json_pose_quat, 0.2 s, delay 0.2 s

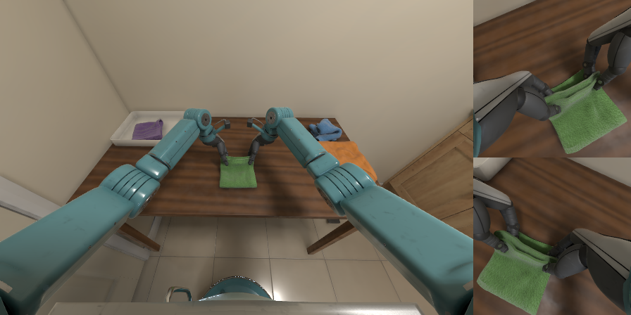R 576 -57 847, -53 36 -77, 82 0 -57, 0, tips 15 37 125, 23 51 125, 4 53 124. L 569 42 847, -53 -36 -77, -82 0 57, 1, tips 15 -40 124, 21 -56 124, 5 -56 124. Base. Head 0 49. Camera 149 0 1354, 66 0 -75, 0 -100 0
{"right": {"position": [0.576, -0.057, 0.847], "rotation": [0.329, -0.703, -0.625, 0.085], "gripper": 0.000, "thumb": [0.015, 0.037, 0.125], "index": [0.023, 0.051, 0.125], "middle": [0.004, 0.053, 0.124]}, "left": {"position": [0.569, 0.042, 0.847], "rotation": [0.329, 0.702, -0.626, -0.084], "gripper": 0.001, "thumb": [0.015, -0.040, 0.124], "index": [0.021, -0.056, 0.124], "middle": [0.005, -0.056, 0.124]}, "base": [0.000, 0.000, 0.000], "head": [-0.001, 0.849]}

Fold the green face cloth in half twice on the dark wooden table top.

{"right": {"position": [0.588, -0.058, 0.838], "rotation": [0.338, -0.701, -0.622, 0.091], "thumb": [0.017, 0.059, 0.116], "index": [0.020, 0.039, 0.120], "middle": [0.004, 0.050, 0.123]}, "left": {"position": [0.578, 0.042, 0.838], "rotation": [0.337, 0.701, -0.621, -0.091], "gripper": 0.000, "thumb": [0.017, -0.057, 0.116], "index": [0.020, -0.046, 0.121], "middle": [0.004, -0.052, 0.123]}, "head": [0.001, 0.850]}
